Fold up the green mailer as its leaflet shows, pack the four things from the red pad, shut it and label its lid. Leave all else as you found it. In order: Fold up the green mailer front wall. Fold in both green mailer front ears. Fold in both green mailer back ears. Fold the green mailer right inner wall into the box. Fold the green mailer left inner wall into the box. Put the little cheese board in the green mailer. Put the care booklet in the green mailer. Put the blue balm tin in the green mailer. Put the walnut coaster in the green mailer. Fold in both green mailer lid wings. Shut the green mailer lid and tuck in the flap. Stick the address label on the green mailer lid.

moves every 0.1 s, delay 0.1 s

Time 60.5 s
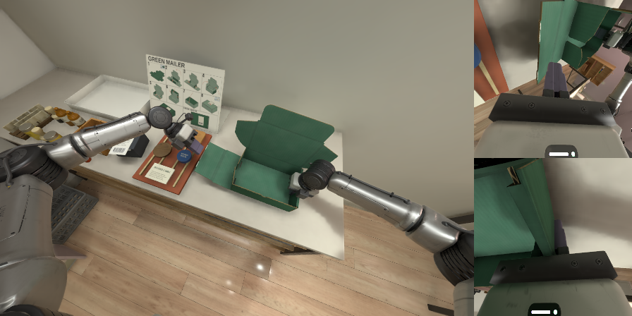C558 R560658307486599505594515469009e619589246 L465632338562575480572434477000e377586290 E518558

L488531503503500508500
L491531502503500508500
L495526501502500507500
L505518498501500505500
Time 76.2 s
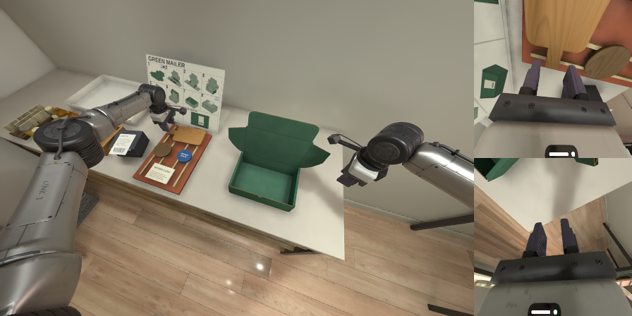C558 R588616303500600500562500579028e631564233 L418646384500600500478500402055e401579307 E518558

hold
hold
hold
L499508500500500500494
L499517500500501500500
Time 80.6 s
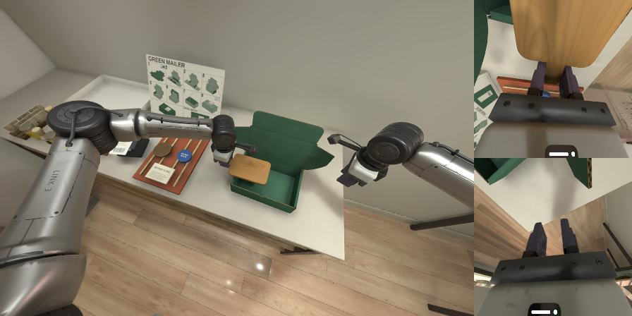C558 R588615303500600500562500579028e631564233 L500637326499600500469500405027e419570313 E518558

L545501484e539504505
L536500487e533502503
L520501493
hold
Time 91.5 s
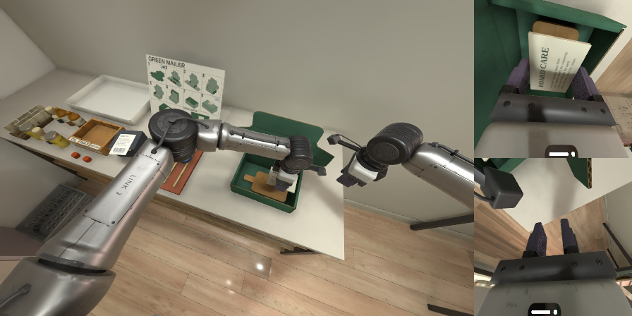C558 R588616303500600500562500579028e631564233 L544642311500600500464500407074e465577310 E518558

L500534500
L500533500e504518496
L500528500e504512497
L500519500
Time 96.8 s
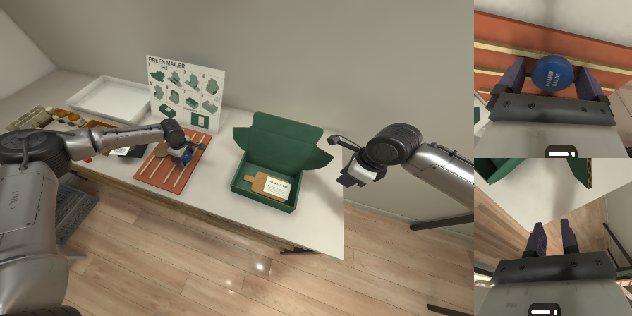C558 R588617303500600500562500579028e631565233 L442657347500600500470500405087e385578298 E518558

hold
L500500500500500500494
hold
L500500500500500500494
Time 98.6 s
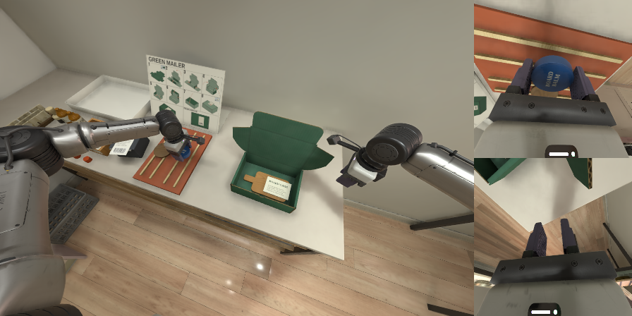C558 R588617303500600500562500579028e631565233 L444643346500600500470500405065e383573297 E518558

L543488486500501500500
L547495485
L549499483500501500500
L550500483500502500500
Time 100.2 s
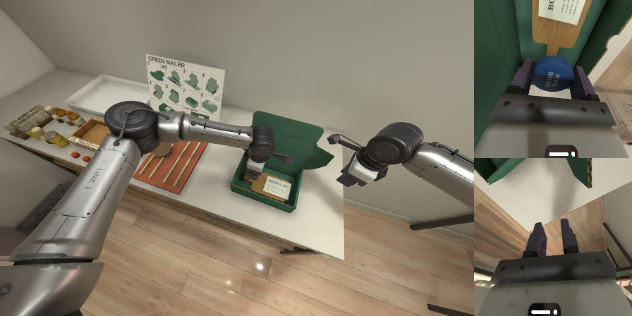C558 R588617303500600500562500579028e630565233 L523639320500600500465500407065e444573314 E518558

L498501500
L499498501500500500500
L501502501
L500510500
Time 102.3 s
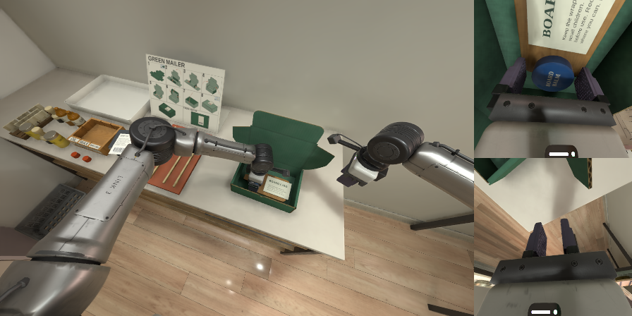C558 R588616303500600500562500579028e631564233 L523656319500600500464500407086e446582313 E518558

L494457503
L486456505500500500509
L472469509500499500500
L458487514
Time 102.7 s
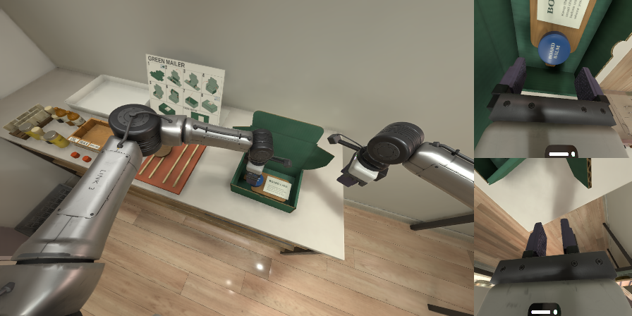C558 R588616303500600500562500579028e630564233 L516639322500600501465501406086e437573315 E518558

L450498517e456493498
L449501518
L449502518500499500500
L449502517
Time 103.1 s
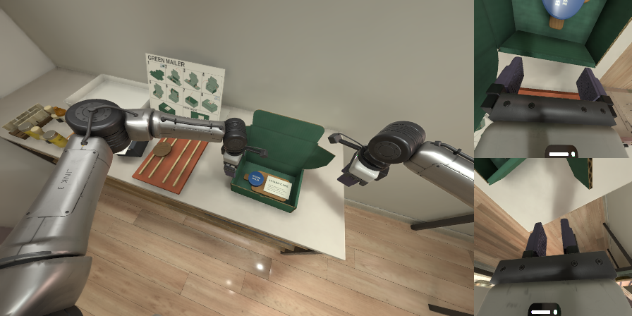C558 R588615303500600500562500579028e631564233 L495638329500600500465501406094e417571312 E518558

L449503517500499501500e460498489
L450503518e461498487
L450502518500499500500e463497486
L449503517
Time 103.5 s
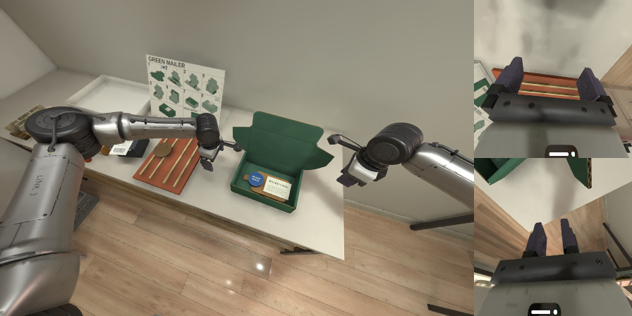C558 R588616303500600500562500579028e631564233 L470640337500600500467501406094e400571307 E518558

L449502517500499500500
L450501518
L450502518
L449502518500499501500
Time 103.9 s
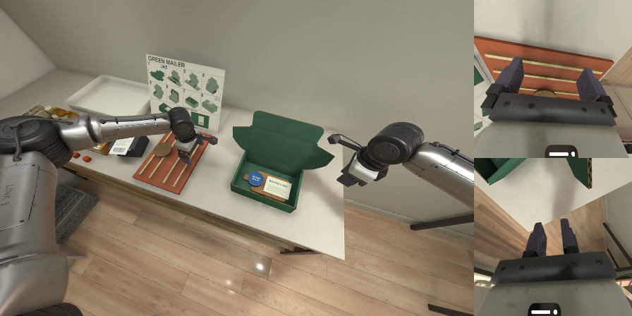C558 R588616303500600500562500579028e631564233 L450641344500600500467500405094e386572299 E518558

L449502517e478497485
L450502518500499500500
L450502518500499500500
L450502517
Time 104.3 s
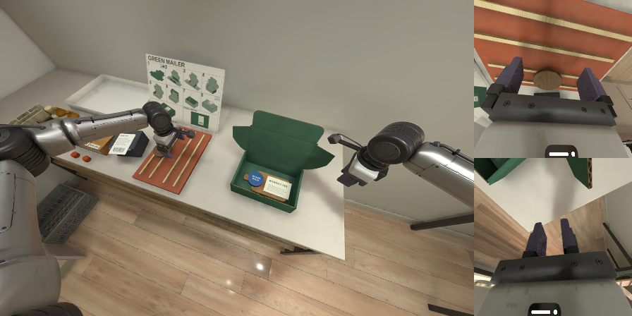C558 R588615303500600500562500579028e631564233 L428642352500600500469500405094e377571292 E518558

L456502515
L465501512500499500500
L480500507
hold
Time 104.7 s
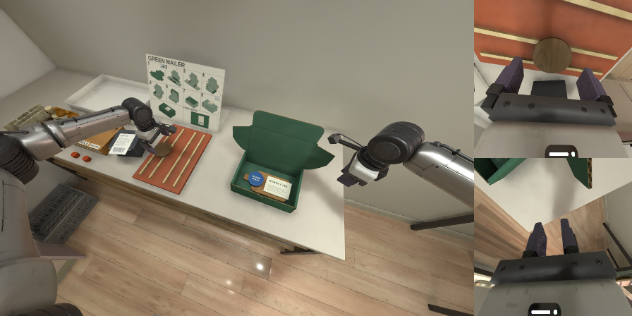C558 R588615303500600500562500579028e631564233 L413642356500600500470500405094e373572289 E518558

L500500501
hold
L500501500
L500508500
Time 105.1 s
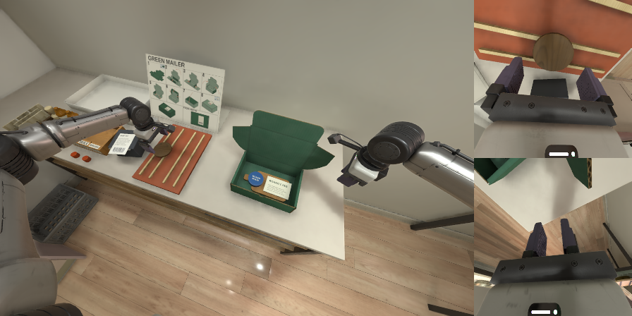C558 R588615303500600500562500579028e631564233 L413642357500600500470500405094e373572289 E518558

L500515500e504501504
L500520500
L500521500
L500520499
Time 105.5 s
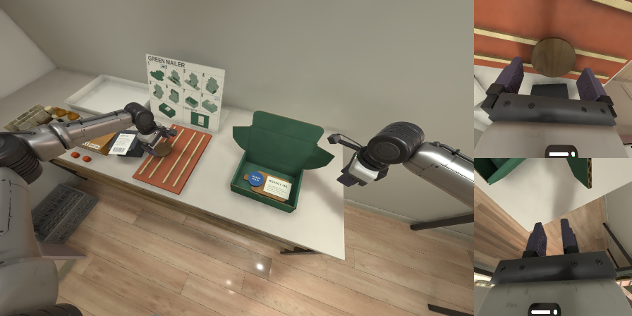C558 R588616303500600500562500579028e631564233 L413651357500600500470500405094e375574290 E518558

L500515500
L500512500
L500509501
L500505500
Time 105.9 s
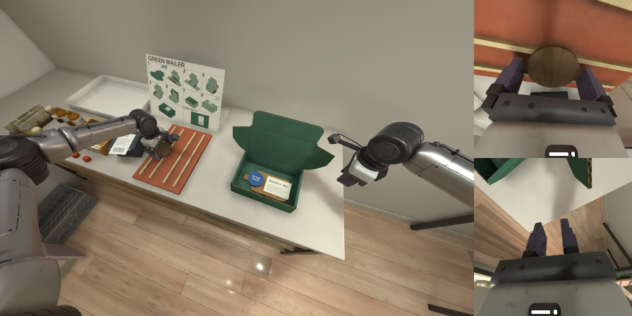C558 R588616303500600500562500579028e631564233 L413656357500600500470500405094e376577291 E518558

hold
L500500500
L500500500500500500493
L500500500
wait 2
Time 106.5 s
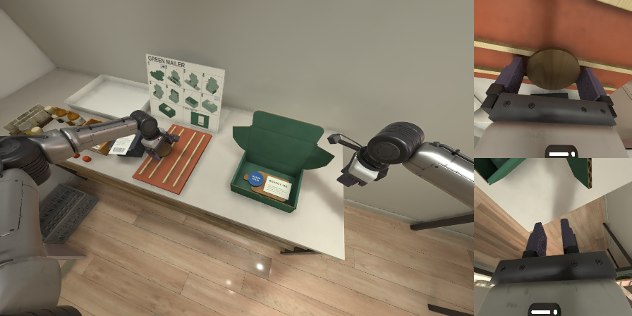C558 R588615303500600500562500579028e631564233 L413656357500600500470500405092e376577291 E518558

hold
L500500500500500500493
hold
L500500500500500500493
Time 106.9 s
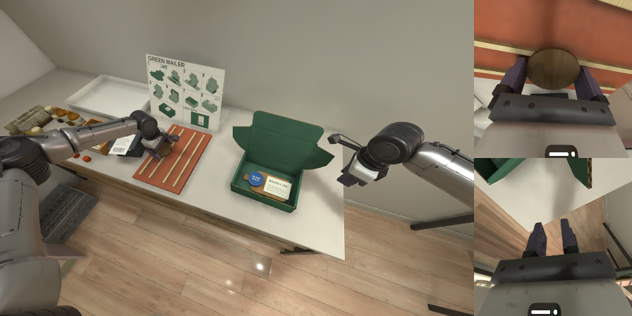C558 R588616303500600500562500579028e631564233 L413656357500600500470500405084e376577291 E518558

hold
L500500500500500500493
L500500500500500500504
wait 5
L500489500
L500476500
L502467500
L507464498
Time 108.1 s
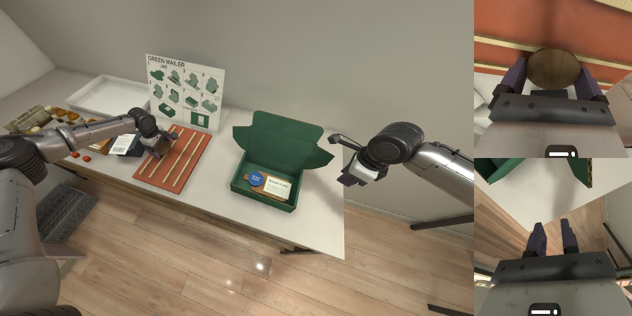C558 R588616303500600500562500579028e631564233 L413650356500600500470500405084e374574290 E518558

L522470492
L536479487e505490505
L546489484500501500500e511492510
L551497482e516496514
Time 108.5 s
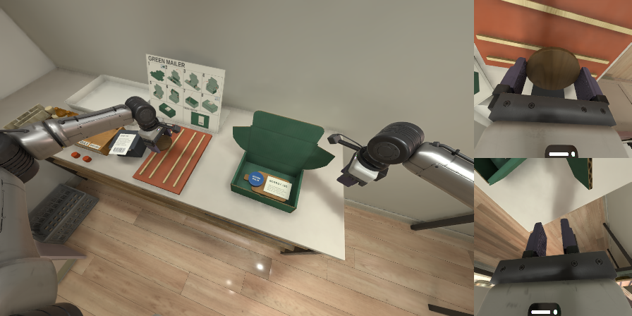C558 R588616303500600500562500579028e631564233 L424638353500600500470500405084e376570291 E518558

L552501481500501500500e519500515
L551500482e521500516
L551499482e524499517
L552500482e527499518
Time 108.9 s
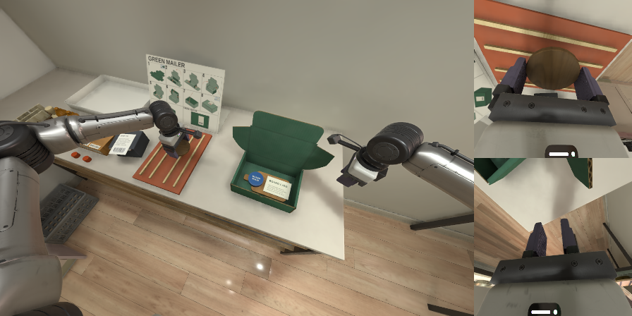C558 R588616303500600500562500579028e631564233 L449638344500600501469500405084e385570298 E518558

L551500482500501500500
L551500482
L551500482
L552500482499501499500e536499516
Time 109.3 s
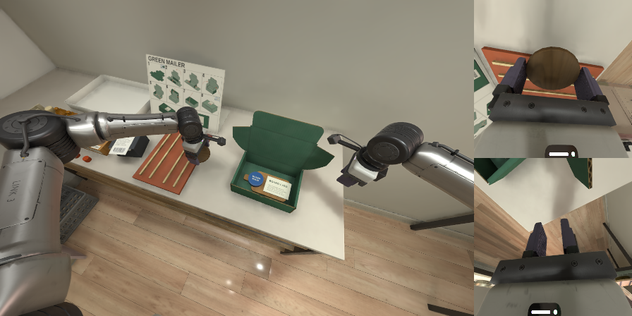C558 R588616303500600500562500579028e631564233 L472638336499600501468500405084e399571306 E518558

L552499481
L551499482500501500500
L551500482
L552500482
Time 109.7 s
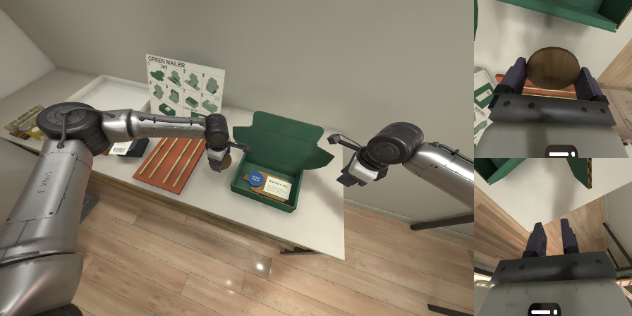C558 R588616303500600500562500579028e631564233 L491638330499600500466500406084e417571312 E518558

L551500482500501500500e546501507
L551500482e548498505
L551499482500501499500
L551499481
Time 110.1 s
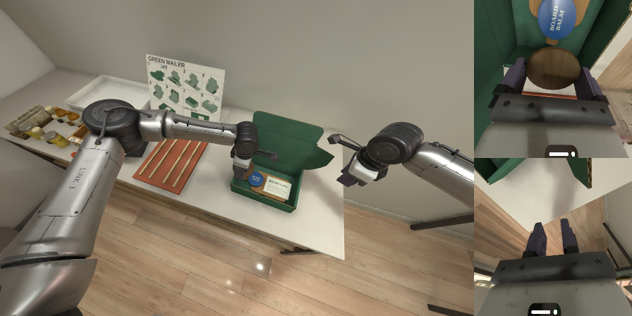C558 R588615303500600500562500579028e631564233 L514637322499600500466500406084e438570315 E518558

L551499482
L550500482500501500500
L545500484e545501491
L537500487
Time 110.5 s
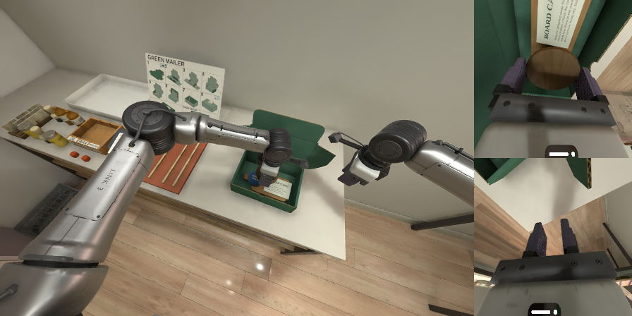C558 R588615303500600500562500579028e631564233 L538637313499600500464499407084e459573312 E518558

L521500493
hold
hold
hold
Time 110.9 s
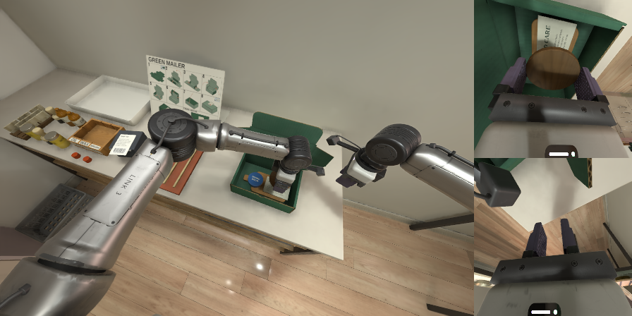C558 R588617303500600500562500579028e631565233 L543639311500600500464500407084e464575311 E518558

hold
hold
L500510501
L501520501
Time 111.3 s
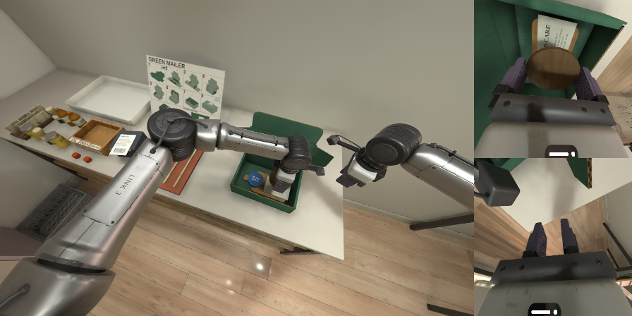C558 R588617303500600500562500579028e631565233 L543639312500600500464500407084e464576311 E518558

L501529500
L500533500
L499531500
L500526500
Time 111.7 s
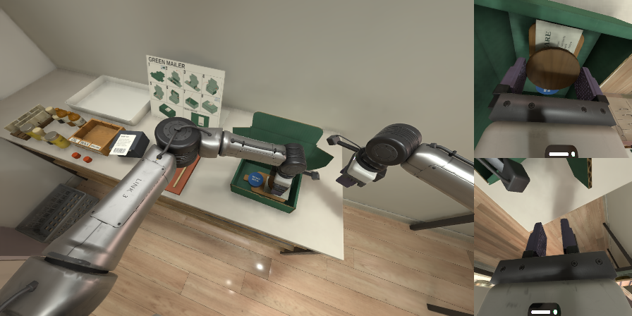C558 R588617303500600500562500579028e631565233 L544653312500600500464500407084e465584309 E518558

L500519500e503509498
L500512500501500500510e502504499
Le501501500
L500502500
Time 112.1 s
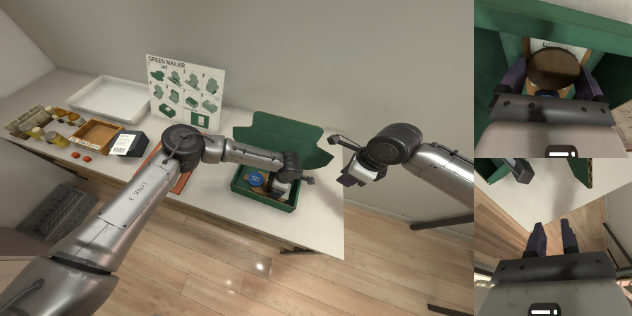C558 R588616303500600500562500579028e631564233 L544658312500600500464500407084e466586309 E518558

hold
hold
hold
hold
hold
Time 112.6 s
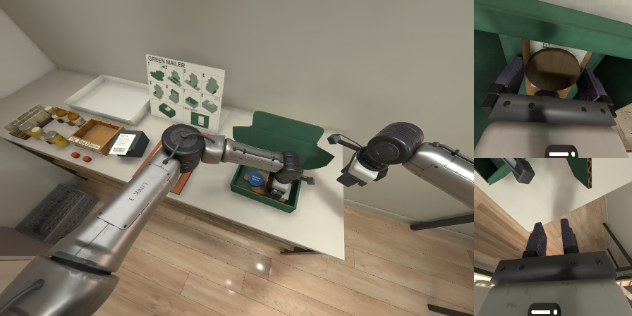C558 R588616303500600500562500579028e631564233 L544658312500600501464500407094e466586309 E518558

R500500500500500500508 L500486500
L499470500
L497459502
L492455504499500499460e487472507
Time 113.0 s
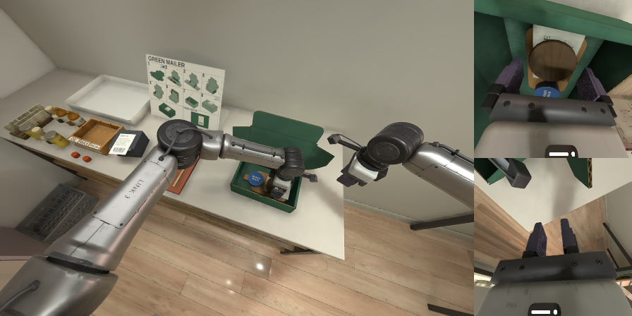C558 R588616303500600500562500579036e631564233 L543647312500600501464501407094e464580310 E518558

R497496501500497501500 L481458508499500499460
R494491502501494502500 L470462513499500498460
R492487503502492503500 L462468516499500498500
R492485502502491504500 L459472517498500497460
